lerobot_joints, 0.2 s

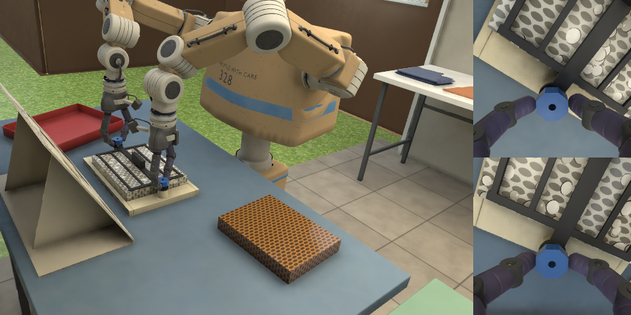R joints 115 18 -114 97 -70 19 152, 409 -178 63, 0 0 -100, 96 27 0, 27, tips 0 -22 146, 0 21 147. L joints 122 -6 -134 80 -47 37 -151, 438 85 65, 0 0 -100, -86 -50 0, 28, tips 0 23 146, 0 -22 146. Torso joints 450. Base. Camera 937 779 570, -66 -60 -45, -71 70 9
{"right_j1.pos": 114.5, "right_j2.pos": 17.8, "right_j3.pos": -114.4, "right_j4.pos": 96.9, "right_j5.pos": -70.5, "right_j6.pos": 19.2, "right_j7.pos": 151.9, "right_grip.pos": 21, "right_thumb_x.pos": 0.0, "right_thumb_y.pos": -22.1, "right_thumb_z.pos": 145.7, "right_index_x.pos": 0.0, "right_index_y.pos": 21.3, "right_index_z.pos": 146.6, "left_j1.pos": 122.2, "left_j2.pos": -6.3, "left_j3.pos": -133.9, "left_j4.pos": 80.3, "left_j5.pos": -47.0, "left_j6.pos": 36.7, "left_j7.pos": -150.6, "left_grip.pos": 22, "left_thumb_x.pos": 0.0, "left_thumb_y.pos": 22.6, "left_thumb_z.pos": 145.5, "left_index_x.pos": 0.0, "left_index_y.pos": -21.9, "left_index_z.pos": 146.2, "t1.pos": 449.6, "forward.pos": 0.0, "left.pos": 0.0, "turn_left.pos": 0.0}

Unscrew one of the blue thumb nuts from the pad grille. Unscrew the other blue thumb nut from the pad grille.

{"right_j1.pos": 114.9, "right_j2.pos": 17.5, "right_j3.pos": -114.9, "right_j4.pos": 96.7, "right_j5.pos": -70.0, "right_j6.pos": 19.6, "right_j7.pos": 146.4, "right_grip.pos": 8, "right_thumb_x.pos": 0.0, "right_thumb_y.pos": -17.1, "right_thumb_z.pos": 144.7, "right_index_x.pos": 0.0, "right_index_y.pos": 14.3, "right_index_z.pos": 144.6, "left_j1.pos": 121.6, "left_j2.pos": -6.0, "left_j3.pos": -132.7, "left_j4.pos": 80.0, "left_j5.pos": -48.7, "left_j6.pos": 36.2, "left_j7.pos": -145.5, "left_grip.pos": 21, "left_thumb_x.pos": 0.0, "left_thumb_y.pos": 23.6, "left_thumb_z.pos": 145.5, "left_index_x.pos": 0.0, "left_index_y.pos": -21.9, "left_index_z.pos": 147.2, "t1.pos": 449.6, "forward.pos": 0.1, "left.pos": -0.1, "turn_left.pos": 0.0}
